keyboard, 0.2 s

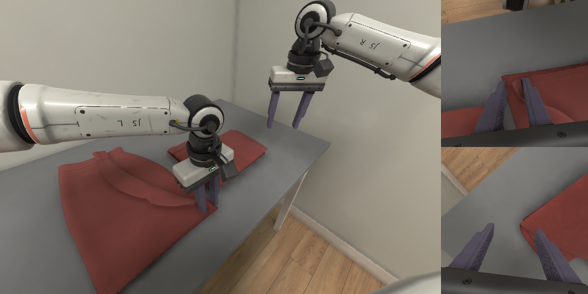R 197 246 447, 2 99 13, -100 1 6, 70. L -33 381 248, 0 100 -1, -75 -1 -66, 28. Base. Head -20 37. Camera 1183, 0 60 80, 100 0 0

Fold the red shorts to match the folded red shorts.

L> d1 w2 x1
